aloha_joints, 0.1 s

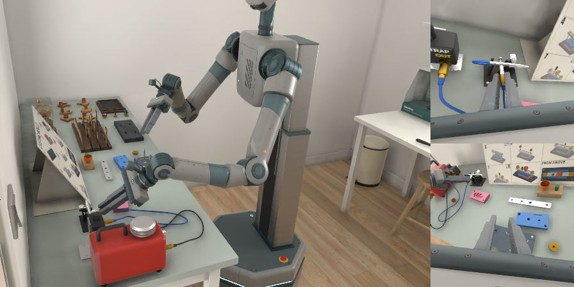R joints 30 12 -38 126 -154 88 45, 588 35 167, 56 51 -65, 32 -86 -40, 28. L joints 29 31 -6 80 -135 59 14, 800 421 59, 74 -21 -64, 10 -91 40, 12. Torso joints 751. Base. Camera 863 1626 847, -32 -85 -41, -94 33 6
[0.503, 0.534, -0.100, 1.392, -2.353, 1.029, 0.241, 0.10, 0.519, 0.216, -0.666, 2.192, -2.695, 1.531, 0.793, 0.22, 0.751, 0.000, 0.000, 0.000]

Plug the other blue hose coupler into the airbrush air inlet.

[0.498, 0.534, -0.100, 1.399, -2.358, 1.024, 0.242, 0.22, 0.519, 0.216, -0.666, 2.192, -2.695, 1.531, 0.793, 0.22, 0.751, 0.000, 0.000, 0.000]
